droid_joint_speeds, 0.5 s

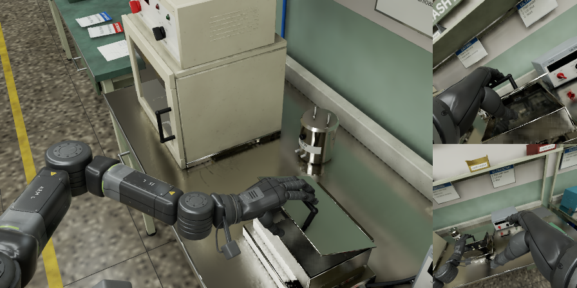R joints 129 42 -59 131 -93 100 -44, 317 -73 500, 42 64 -64, 87 -50 8, 96, tips 15 -12 123, 21 106 124, 4 106 125, -13 107 122, -28 104 102. L joints 72 60 -79 117 2 -50 88, 578 218 206, 66 -14 -74, -75 0 -67, 85, tips 15 4 124, 21 -95 125, 4 -98 125, -12 -98 122, -28 -98 106. Torso joints 314. Camera 205 -239 907, 31 69 -65, 90 -44 -5

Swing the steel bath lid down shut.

[0.00, 0.00, 0.00, 0.00, 0.00, 0.00, 0.00, 0.00, 0.000, 0.000, 0.000, 0.000, 0.000, 0.000, 0.000, 0.000, 0.000, 0.000, 0.000, 0.000, 0.000, 0.000, 0.000, -0.28, 0.05, 0.00, 0.07, -0.38, -0.01, 0.22, 0.11, 0.000, 0.000, 0.000, 0.000, -0.004, 0.000, 0.000, 0.000, 0.000, 0.000, 0.000, 0.000, 0.000, 0.000, 0.000, 0.000]
